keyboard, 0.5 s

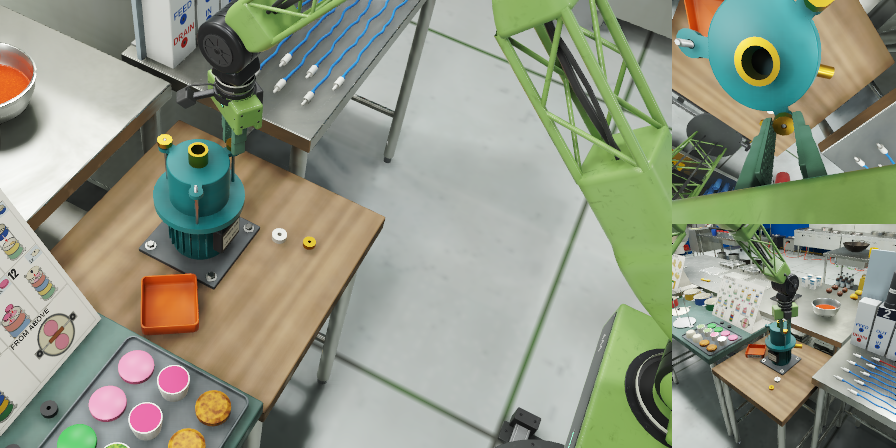R -61 957 907, 0 100 0, -51 0 86, 23. Base. Camera 1190, 10 78 62, 99 -12 0

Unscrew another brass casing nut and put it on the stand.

> q43 x23
